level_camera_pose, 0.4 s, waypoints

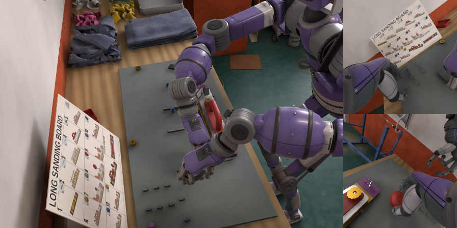R 42 843 687, 0 100 0, 35 0 -94, 40, tips 15 18 124, 24 73 125, 6 72 125, -10 42 56. L 23 755 520, 0 100 0, 98 0 19, 38, tips 15 -20 124, 24 -73 125, 6 -73 125, -10 -40 66. Base. Camera 915, -5 70 72, 100 7 0
R511711422500600500535500406040t500500500i500500500m500500500r500500500 L506689380500600500598500519038t500500500i500500500m500500500r500500500 B500500500

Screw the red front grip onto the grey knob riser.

R506704457500600500567500426026t501517497i499491499m500492498r500500501
